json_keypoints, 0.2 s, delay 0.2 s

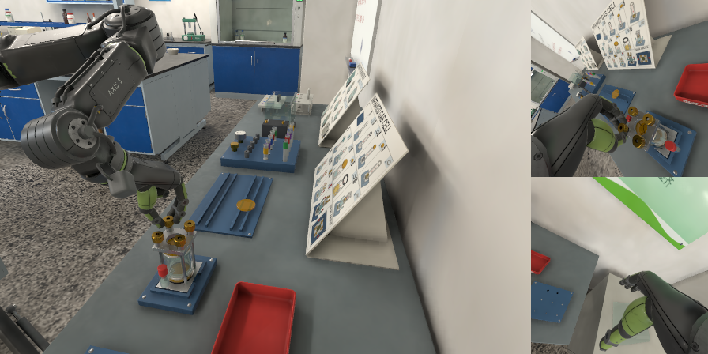R 501 -150 423, 0 0 -100, 100 0 0, 96, tips 15 -12 123, 21 106 124, 4 106 125, -13 107 122, -28 104 102. L 435 270 136, -8 10 -99, -28 -96 -8, 10, tips 13 -35 124, 24 -60 125, 7 -60 125, -10 -43 56, -22 -42 51. Base. Camera 787 -55 467, -38 79 -48, 90 44 1
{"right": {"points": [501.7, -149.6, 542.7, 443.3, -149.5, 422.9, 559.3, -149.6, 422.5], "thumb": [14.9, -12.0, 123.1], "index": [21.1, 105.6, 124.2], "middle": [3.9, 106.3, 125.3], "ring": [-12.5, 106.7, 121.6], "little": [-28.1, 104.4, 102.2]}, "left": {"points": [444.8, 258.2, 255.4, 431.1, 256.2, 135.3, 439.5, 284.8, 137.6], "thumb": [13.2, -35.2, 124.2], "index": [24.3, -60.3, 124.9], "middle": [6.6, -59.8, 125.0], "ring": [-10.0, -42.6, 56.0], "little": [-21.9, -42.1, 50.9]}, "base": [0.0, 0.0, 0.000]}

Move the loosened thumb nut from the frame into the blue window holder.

{"right": {"points": [502.4, -149.8, 543.0, 444.0, -149.8, 423.2, 560.0, -149.8, 422.8]}, "left": {"points": [454.9, 268.2, 256.2, 442.0, 262.5, 136.6, 432.4, 279.9, 138.5], "thumb": [18.5, -52.3, 118.2], "index": [22.0, -52.9, 122.6], "middle": [5.6, -51.9, 121.1], "ring": [-10.2, -42.9, 56.0], "little": [-21.5, -42.1, 50.7]}, "base": [0.0, -0.1, 0.000]}
